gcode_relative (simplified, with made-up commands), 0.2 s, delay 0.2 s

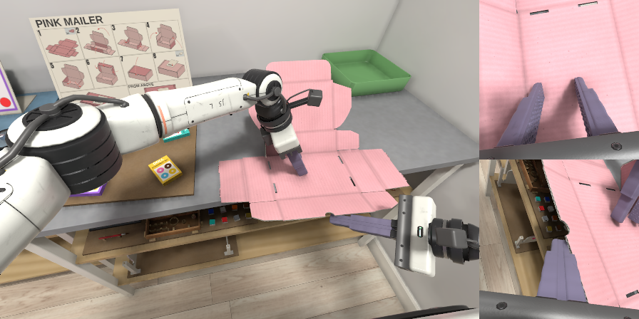R 331 -265 796, 56 58 -59, 83 -42 37, 0. L 491 -224 819, -3 -46 -89, -100 6 0, 44. Base. Head -9 49. Camera 146 -11 1258, 65 -10 -75, -15 -99 0

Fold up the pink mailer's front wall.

T1 G91 G1 X21.8 Y-0.2 Z15.6 A-0.8 B-0.1 C0.0 S0.0
T2 G91 G1 X0.0 Y0.0 Z0.0 A0.0 B0.0 C0.0 S43.9
